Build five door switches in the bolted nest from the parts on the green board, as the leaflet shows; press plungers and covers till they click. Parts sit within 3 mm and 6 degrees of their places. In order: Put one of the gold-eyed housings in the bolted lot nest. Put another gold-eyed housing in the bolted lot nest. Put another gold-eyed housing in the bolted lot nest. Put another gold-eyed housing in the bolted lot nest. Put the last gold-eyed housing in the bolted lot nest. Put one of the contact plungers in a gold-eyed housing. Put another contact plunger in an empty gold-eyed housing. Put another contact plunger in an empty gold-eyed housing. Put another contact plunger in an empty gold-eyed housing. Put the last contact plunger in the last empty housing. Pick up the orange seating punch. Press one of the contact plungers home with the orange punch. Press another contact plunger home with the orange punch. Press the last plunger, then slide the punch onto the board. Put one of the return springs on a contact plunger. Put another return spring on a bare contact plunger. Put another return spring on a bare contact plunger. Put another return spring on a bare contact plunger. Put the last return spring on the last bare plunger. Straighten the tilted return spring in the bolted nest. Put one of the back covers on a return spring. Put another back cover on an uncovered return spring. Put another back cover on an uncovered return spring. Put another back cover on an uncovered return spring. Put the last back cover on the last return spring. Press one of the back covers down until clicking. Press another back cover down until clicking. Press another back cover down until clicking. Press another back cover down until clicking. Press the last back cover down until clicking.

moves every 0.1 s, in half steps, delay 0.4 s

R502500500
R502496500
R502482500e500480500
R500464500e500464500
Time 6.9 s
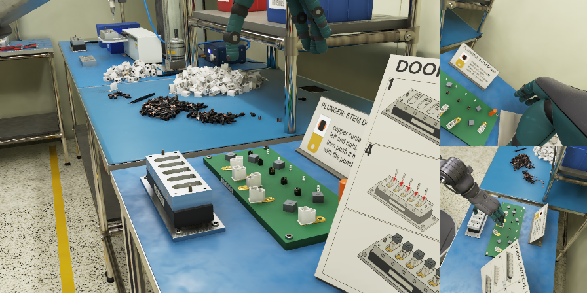C520 R521523410501600500594500535093t515490622i521603619m504605623r487605619l472601598e474484399

R502450500e500450500
R502446500e502448500
R502450500e502450502
R500454500e500454500
R500464500e498462500
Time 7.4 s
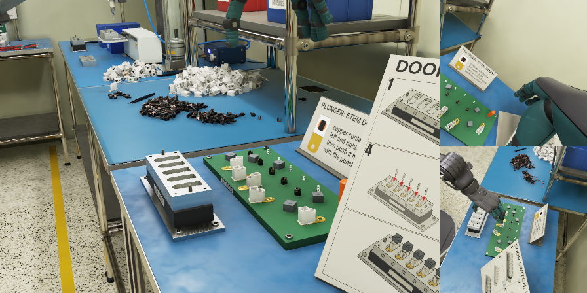C520 R521518410501600500594499535093t515490622i521603619m504605623r487605619l472601598e474480399

R502478500
hold
hold
hold
hold
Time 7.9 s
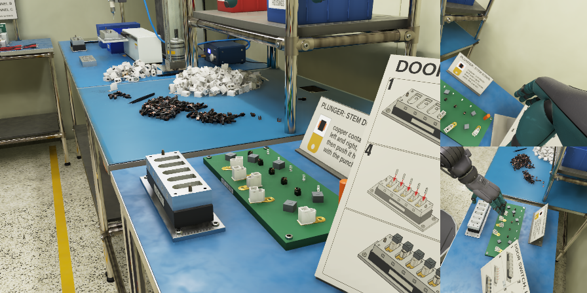C520 R521506410501600500594499535093t515490622i521603619m504605623r487605619l472601598e474468399

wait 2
Ri501500500r500493502l500498501
Ri502500500m501500500r500464501l501481507
Ri502500500m502500500r501442485l504457503
Rm502500500r503440464l509440482
Rr504463462l509453467
Rr503485473
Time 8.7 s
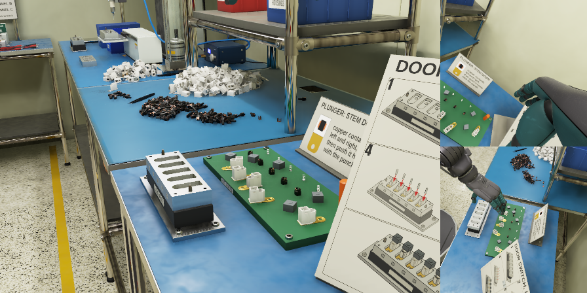C520 R521505410501600500594499535093t515490622i522603619m504605623r487600621l472600599e474467399

Rl502495488
Rr500499495l502498494
R500518500498490496500t500504500i500497501m500496500r500500497
R498542498493474487500t500507500i500494502m500493500
R496560496490462483500t500510500i500491503m500490500
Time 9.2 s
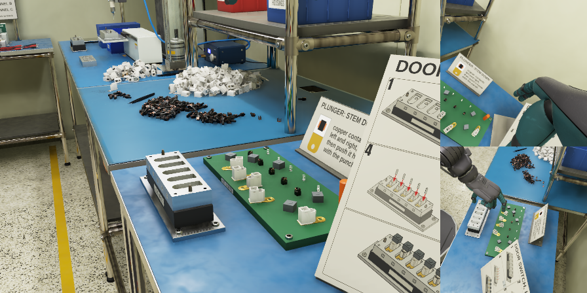C520 R521505410501600500594499535093t515490622i523603619m506605623r491532582l481534575e474467399

R494564495488454483500t500511500i500492502m500489500
R496562496487448487500t500511500i500491502m500489500
R496558496487446489500t500511500i500491501m500489500
R498556498489446491500t500510500i500490501m500489500
R498556498489444493500t500507500i500490500m500489500
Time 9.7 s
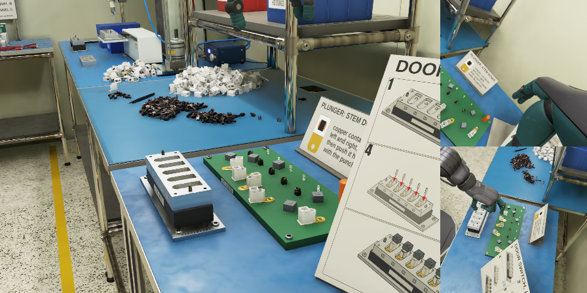C520 R521514409510599495585494553083t515499622i523596621m506596623r491532578l482532571e472474397

R498554496488442495500t500506500i500489500m500489500
R499554494490442495500t500505500i500489500m500489500
R499558494492440495500t500506500i500489500m500495500
R499560494494440495500t500507500i500495500m500495500
R499564492496440498500t500507500i500495500m500496500
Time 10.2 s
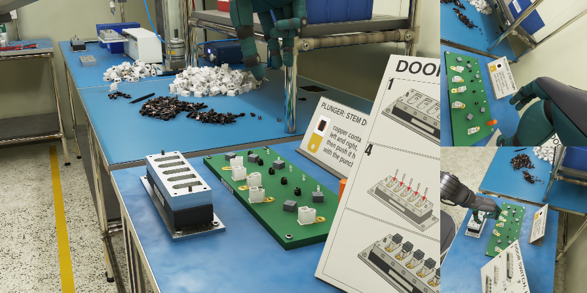C520 R520529408523597492549496587051t515514622i523581623m506579623r491532578l482532571e475488391

R499568492498442498500t500507500
R501552494500456500500
R500524498t500502499i500498499m500498499
Rt500507498i500496499m500496499r500499498l501500498
R500500502500500500500t500502500i500501500m501500500r500499500l501500500
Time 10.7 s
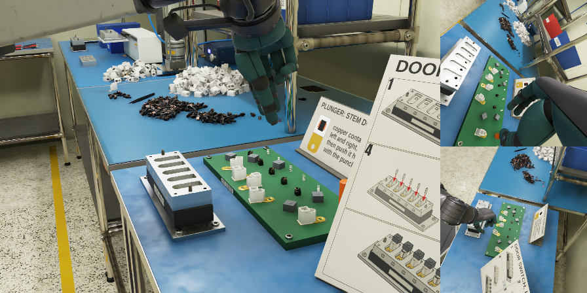C520 R520545407529596501497500600030t515523622i523568623m506568623r491532578l482532571e485500384

Rm500501501l500500501
hold
R498500516500502502500m500501500
R494500544
R489502573498504504500
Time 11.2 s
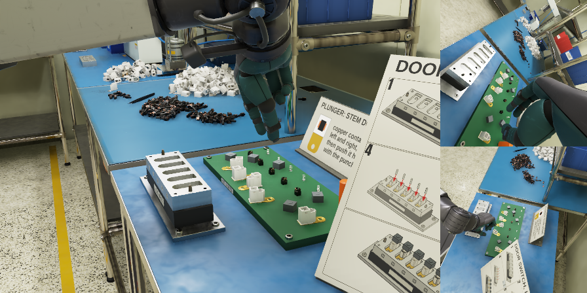C520 R519550407529596505482500598021t515529622i523566623m506566623r492531578l482532570e490505382

R485508591497506506500r500500499
R484520599499508506500
R485534597499508506500
R485546595499510508500
R485552593501510508500
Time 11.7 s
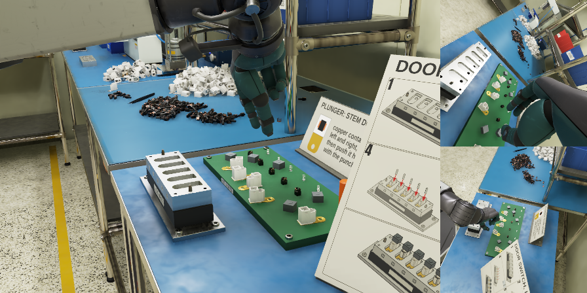C520 R518550417527596504485501599024t515528622i523567623m506567623r491531579l482532571e489505390

R485554591501508508500
R485554589499508508500
R486554587499508506500
R486552583501508506500
R489548569502506504500
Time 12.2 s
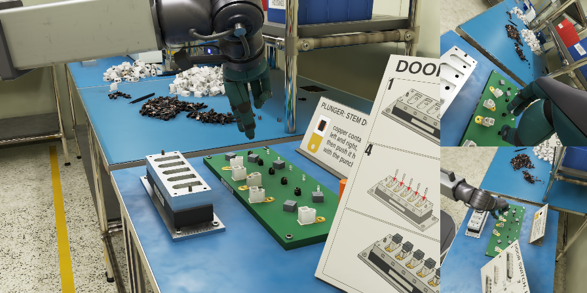C520 R513561442521598501493500600024t515528622i523567623m506567623r492531578l482532571e485513412

R493540552502504502500
R495526528
hold
R500502500500500500500
hold
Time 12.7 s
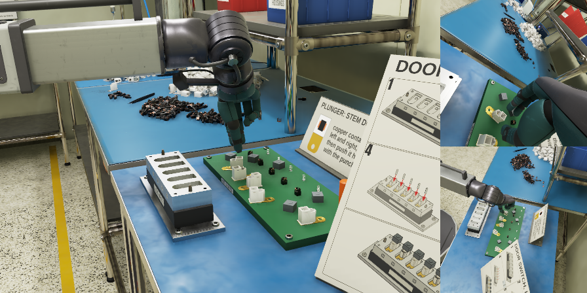C520 R510575462515599499499501600024t515528622i523567623m506567623r492531578l482532571e482524430

R502500500
R502506498500502500500
R504512498500504502500
R504518498500506502500
R504520500
R502518500
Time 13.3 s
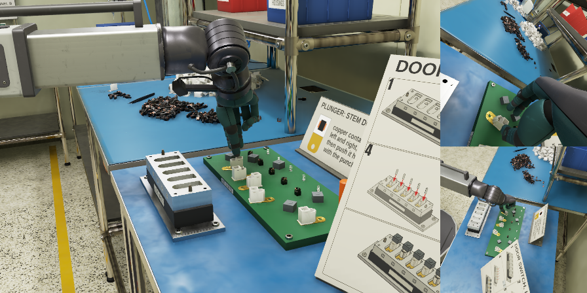C520 R509577465515599499500501600024t515528622i523567623m506567623r492531578l482532571e481527434

R502514500
R500510498
R500508498
hold
R502502500
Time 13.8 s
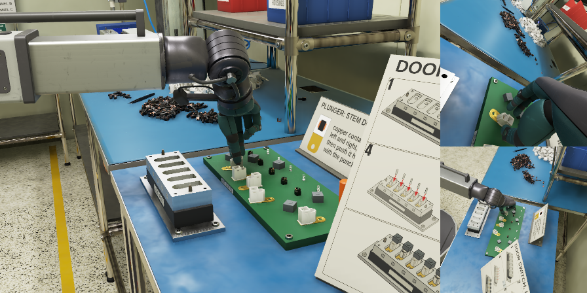C520 R510581465514599499503501600024t515528622i523567623m506567623r492531578l482532571e482531434

Rt500502500i500498500m500498500
Rt500505500i500496500m500495500
R500500500502502500500t500505500i500495500
Rt500505500i500495500m500495500
R500500500500500500500t500502500i500499500m500499500
Rt500506498i500497500m500497499r500500497l501500498
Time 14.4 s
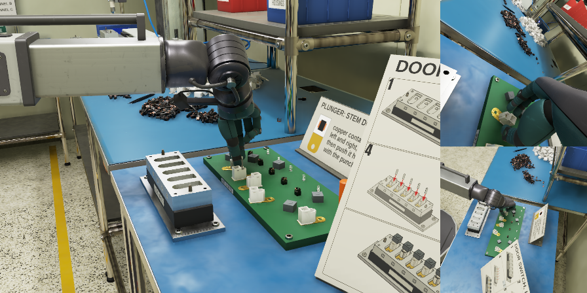C520 R510583465514599499503501600023t515529622i523567623m506567623r492531578l482532571e482532434

R502498500t500507497i500497499m500496498r500499496l502499496
R502494498i500496499r500499496
R498486498r500499496l502499496
R485470493502496500500r500499496l502499496
R469456485506492501500r500499496l501500496
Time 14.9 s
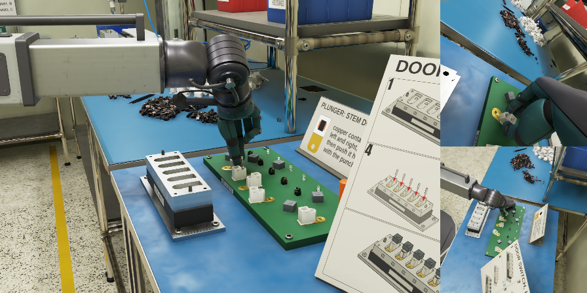C520 R510583465514599499503500600012t516535622i523562623m506561623r492531578l482532570e481532434

R450450473510482499500r500499496l501500497
R437450468514474501500r500499496
R433452465518470504500r500499496l500500498
R435458466518470504500
R433478465518470506500
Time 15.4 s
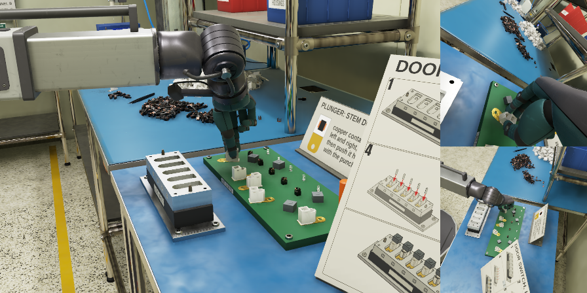C520 R507577463514599501500499600010t515536621i524561622m507561622r492529572l483530563e479528431

R435498468516470506500r500500497l501501499
R446516473512478505500
R462522480508486505500
R481516490504492504500
R494506497
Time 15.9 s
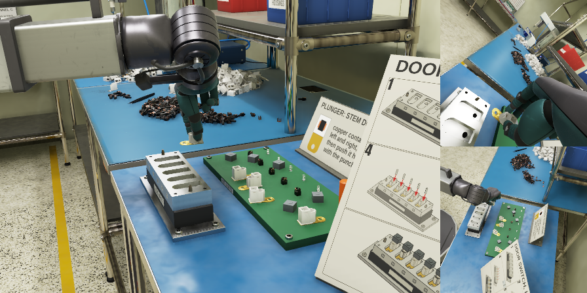C520 R489566456511598519476484596010t515536621i524561622m507561622r492528568l483530560e470522419

hold
hold
hold
Rt501506498r499501498
R502506498502498502500
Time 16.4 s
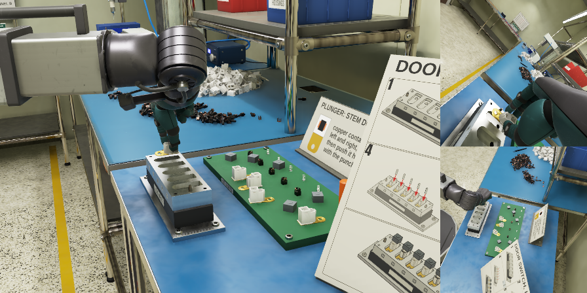C520 R480569452506596526465478591010t515536621i524561622m507561622r492528567l483531559e466527414

R502512496504496504500
R502512496
R502508496
R505506494
R505506494
R502504498492500497500
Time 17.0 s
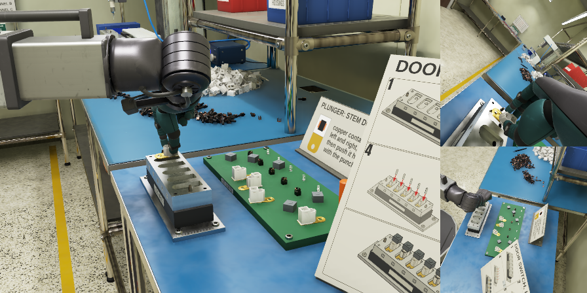C520 R480571451503596527464476590010t516536621i524561622m507561622r492529566l483531558e467529414

R500504504486500495500
R497504508481500492500
R497504508479500492500
R499504506481500492500
R499504506484500494500
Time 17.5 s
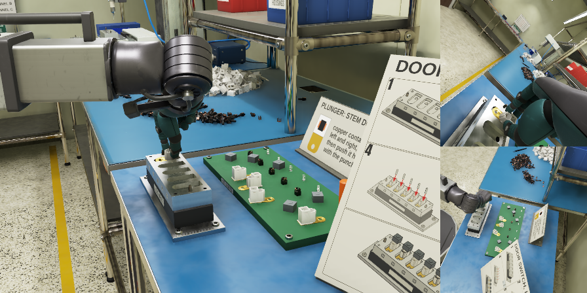C520 R481572450505597524464479591010t516536621i524561622m507561622r492529566l483531558e468529413

hold
Rt502505499
hold
hold
Rt500503499i499498500m500498500r500500499
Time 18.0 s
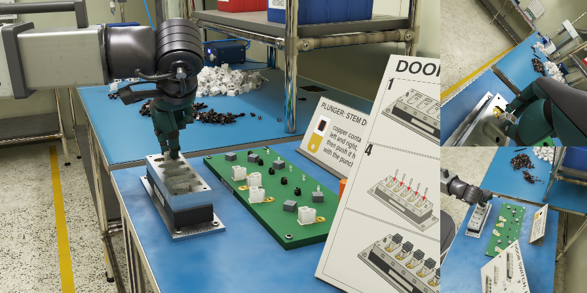C520 R480573452511599509463496593010t516536621i524561622m507561622r492529566l483531558e464526421

Rt499500500i500499500m500501500r500500501l501500500
Ri500501500r499500500l499500500
Rt500499500m500501500r500500499l499500500
Ri500503500m500501500r500500499l501500500
Rt500499500i500501500l501500500
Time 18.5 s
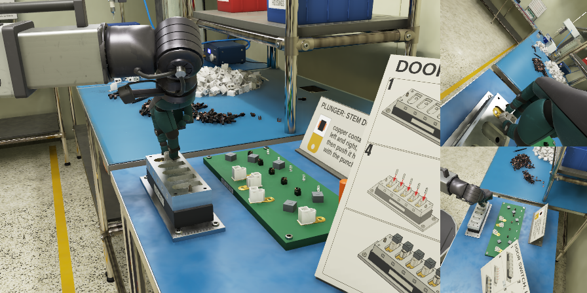C520 R480573452511599509463496593011t516535622i524561623m507560622r492529566l483531558e464525421

hold
Rt500498500m500501500r500500503l500500502
R502498500t499498500l500500508
R502494500t499498500i500501500m500502500r500500503l500500505
R500488500r500501503l500501508
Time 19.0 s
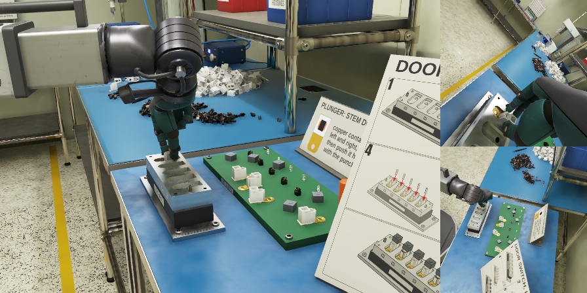C520 R480573452511599509463496593014t516534622i524563623m507562622r492529566l483531558e464525421

R500482500t500499500r500501503
R516480498t500496500i500503500m499503500r499501503l500501506
R545480490498500500500i500503500r499501503
R570486485498498500500r499501503
R582498482498498498500t500499500r500501503l500501502
R586512480
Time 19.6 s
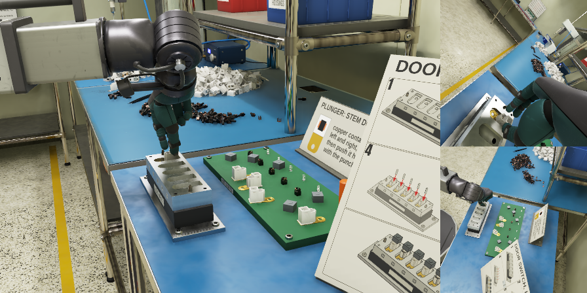C520 R480570452511599509463496593018t515531622i524564623m507565622r492530573l482531567e464523421

R588524480496500498500l501501501
R586528482496498498500
R580528484496498496500
R566526484
R547524488
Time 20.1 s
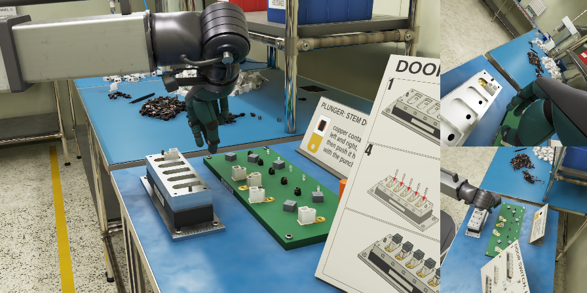C520 R499569447511599507462497592024t515528622i524567623m506567622r491532578l481532570e481521419

R529518493
R512510497
hold
hold
hold
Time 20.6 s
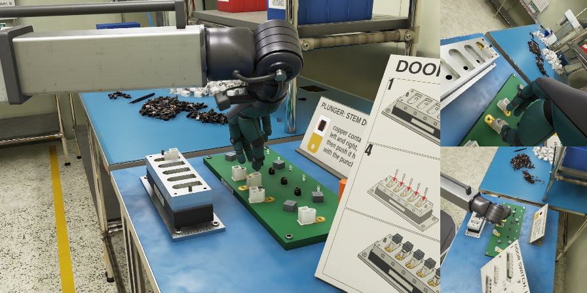C520 R516576444513599506461500592024t515528622i524567623m506567622r491532578l482532570e498526417

R502506500
R502514500498502500500
R500518500
R500518500500502500500
R500516500
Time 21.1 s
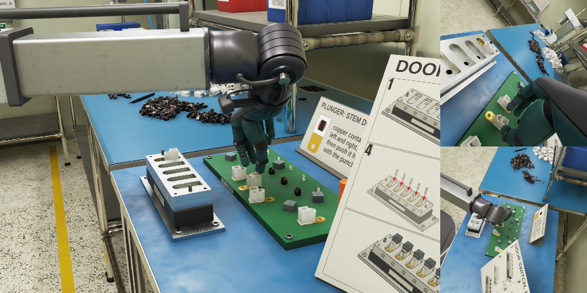C520 R517577444513599505461500592024t515528622i524567623m506567622r491532578l482532570e500528416

R500512500
R500508500
R502506500
hold
hold
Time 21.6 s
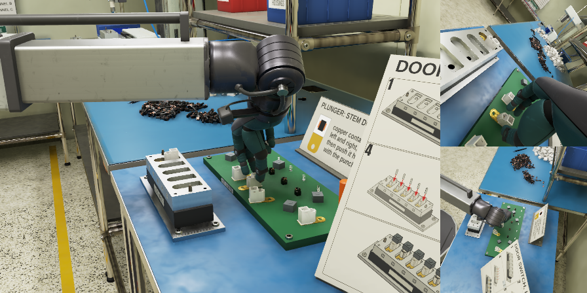C520 R517581444513599505462501593024t515528622i524567623m506567622r491532578l482532570e499531416

Rt500501500m500499500
Rt500505500i500497500m500496500
hold
Rt500504500i500496500m500496500
Rt500504500i500496500m500496500
Ri500496499
Rt500503499i500499500m500499500r500499499
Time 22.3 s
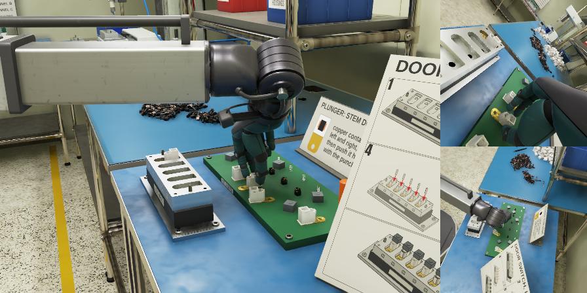C520 R517582444513599505462501593022t515529622i524566623m506566622r491532578l482532570e499532417

Rt501507498i499498500m500498499r500499496l501499497
Rl501499496
R500494500i499496499m500496499r500499496l502499496
R498486500r500499496l502499496
R486474499502502500500t500506498r500499496l501499496
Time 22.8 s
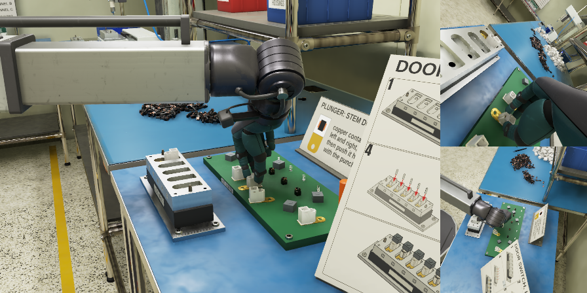C520 R517582444513599505462501593012t515534622i524561622m506561623r491532578l482532570e499532417

R472464499504502500500r500499496l501499496
R448456499508500503500r500499496l501500497
R430456499514500505500r500499496
R420458498517502508500
R418460498517502508500r500500496l500501499
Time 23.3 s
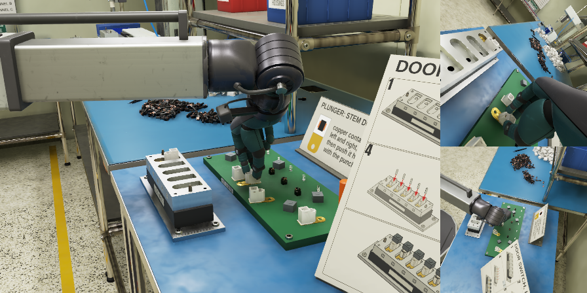C520 R516580444513599505463500593010t515536622i523561622m506560623r492530573l483531564e498530416

R420474498517500508500
R422492499515500507500
R438508498511500507500
R454512500508500505500m500496498r500500497
R478510500
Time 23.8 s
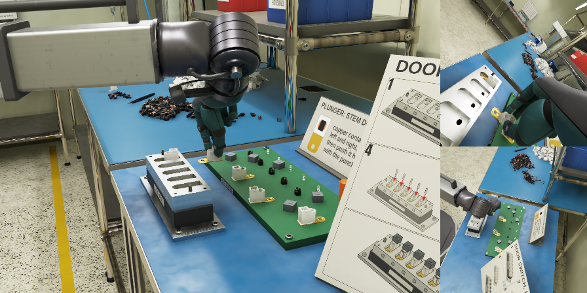C520 R498568444510598516464488593010t515536622i523561622m506560623r492529568l484531560e482523411

R492504499
hold
hold
hold
hold
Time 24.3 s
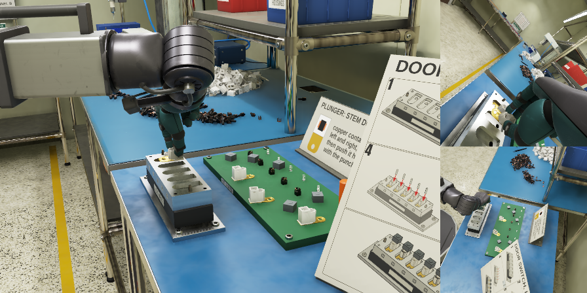C520 R483569444507597525465479591010t515536622i523561622m506560622r492529566l483531559e468527408

R504506500500494502500
R504510500502490502500
R504510498
R502506496
R503506494
R505506494498500500500
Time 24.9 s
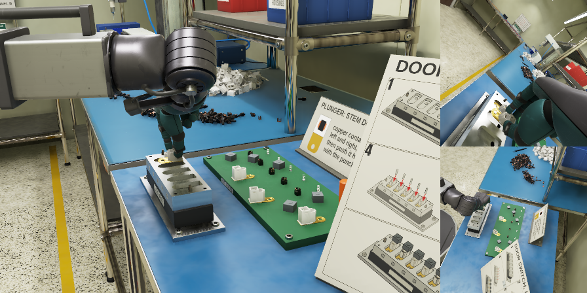C520 R483570444505597525463478590010t515536622i523561622m506560622r492529566l483531559e469527408

R502506500492500497500
R500504504484500494500
R497504508481500492500
R499504510479500492500
R499504508480500494500
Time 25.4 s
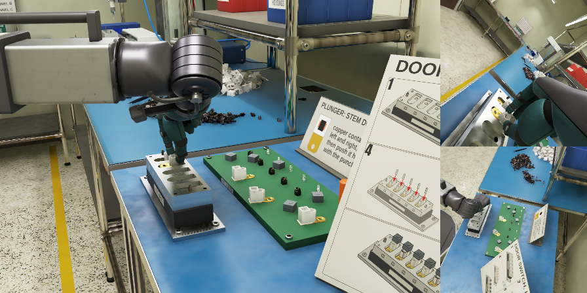C520 R484571443504597525461479590010t515536622i523561622m506560622r492529566l483531559e471529408

R499502506484500494500
hold
hold
hold
Rt500503499i500499500m500498499r500500499l501500500
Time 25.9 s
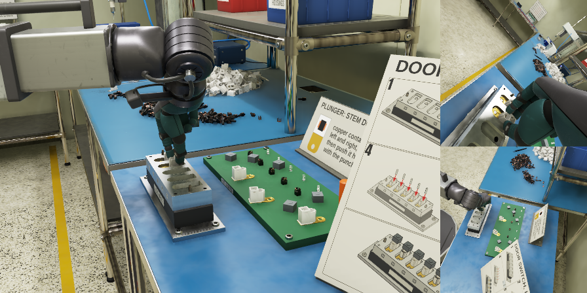C520 R483573444510599509460496592010t515536622i523561622m506560622r492529566l483531559e468525415

Rt500501500i500501500m500501500r500501500l501500500
Rt500499500r499500500l500500501
Rr500500499l500500501
Rt500499500i500501500m500501500r500500499
Rt500499500i500502500
Rt500499500m500501500
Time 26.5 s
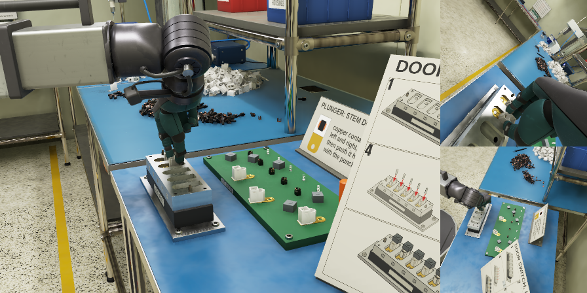C520 R483573444511599507460498592011t515535622i523561623m506561622r492529566l483531558e467524416

Rt500497500i500501500m500501500r500500503l500500502
Rm500501500l500500505
R502494500m500501500r499500503l500499507
R502488500m500501500r499500503l500500506
R500482500r499501503l500500505
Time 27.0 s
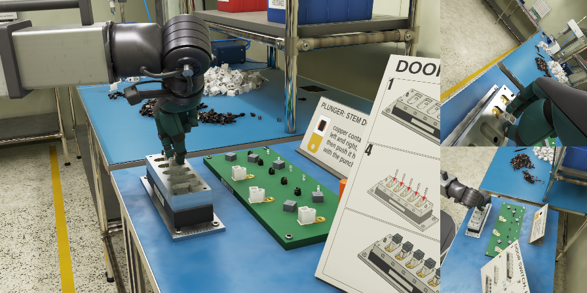C520 R483573444511599507460498592015t515534622i523563623m506562623r492529566l483531559e467524416

R508482503500520500500t500497500i500503500m500504500r500501503
R523482508498554500500m500503500r500501503
R531484511498580500500r500501503l501501502
R531486511500590498500r500501503l500501502
R529492511500592498500l500501502
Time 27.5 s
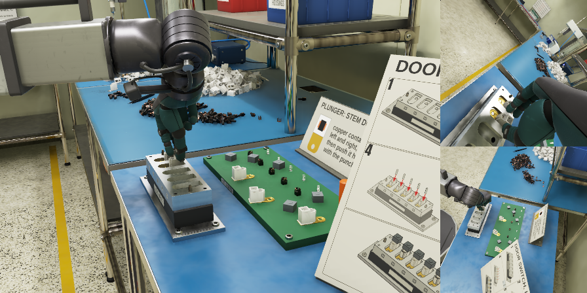C520 R483570444511599507460498592018t515531622i523564623m506564623r492530573l482530566e467522416

R529500511500592498500l500501502
R527506511500592498500l500501502
R527508509498592498500
R525508508498592498500
R525510510498590496500
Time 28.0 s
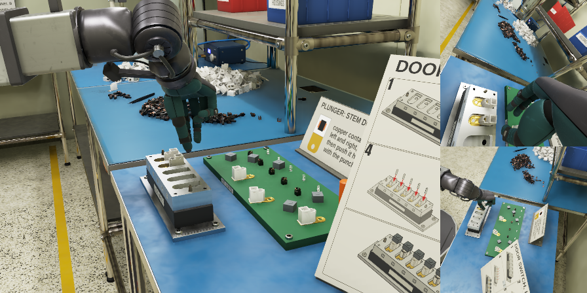C520 R490567446512599498524499597023t515528622i523567623m506567623r492531578l482531569e456519418

R525510510498590496500
R527512509498592498500
R527512509498592500500
R527510509496592500500
R527510509496592500500
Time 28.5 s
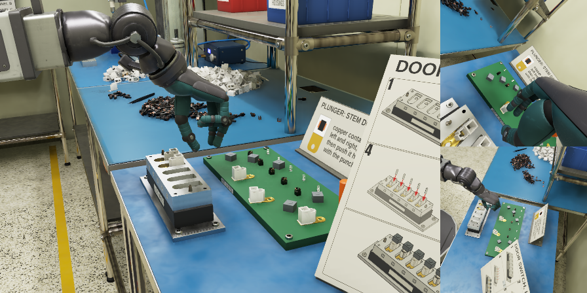C520 R496569448506599489587500549024t515528622i523567623m506567623r492531578l482532570e446521432

R529512507498592500500
R529514507498592500500
R531514507498592500500
R531518507498590502500
R532522505498588502500
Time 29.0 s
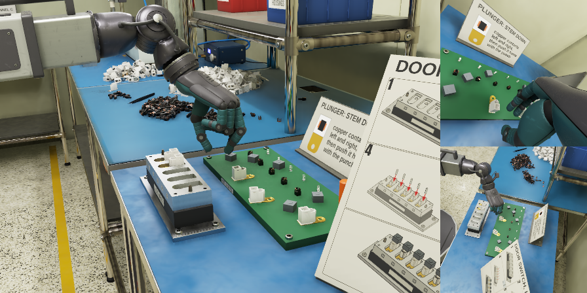C520 R502571450496599488595500469024t515528622i523567623m506567623r492531578l482532570e454523452

R524518504498568502500
R512510501498534502500
hold
hold
hold
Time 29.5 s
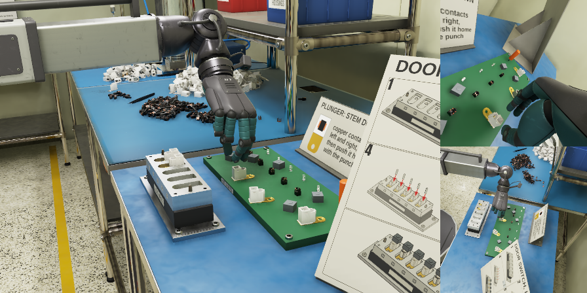C520 R509576452488599495544501410024t515528622i523567623m506567623r492531578l482532570e477526469

R502508500
R500514500
R500518500
R500518500
R502516500
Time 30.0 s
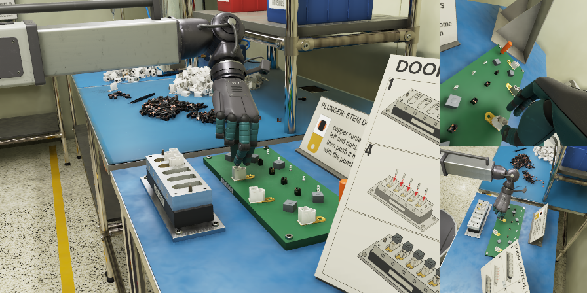C520 R510577453487599496530500405024t515528622i523567623m506567623r492531578l482532570e482527471

R502512500
R500508498
R500506498t500502500m500499500
Rt500505500i500497500m500496500
Rm500496500
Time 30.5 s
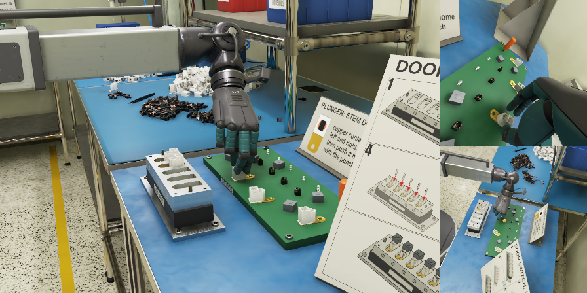C520 R510581453487599496530500405024t515528622i523567623m506567623r492531578l482532570e482531471

Rt500504500i500497500m500496500
Rt500503500i500497500m500496500
Ri500496500
Rt500500499i500501500m500499500
Rt501505498i500499500m500498499r500499498l501500499
